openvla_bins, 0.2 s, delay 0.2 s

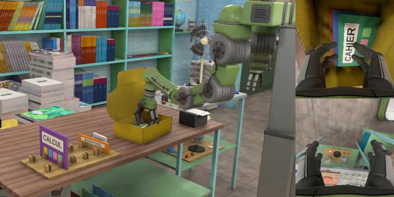R 662 -68 2423, -4 97 25, -55 18 -82, 126, tips 18 -74 147, 18 74 147, -18 74 147, -18 -74 147. L -14 129 1975, -13 94 31, -82 -28 49, 39, tips 18 27 147, 18 -28 146, -18 -28 146, -18 28 146. Base. Camera 675, 4 -97 -25

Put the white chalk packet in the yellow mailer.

128 128 128 128 128 128 255 128 128 128 128 128 128 128 128 128 128 128 128 112 117 105 129 93 124 48 128 125 128 128 131 128 128 131 128 128 125 128 128 128 128
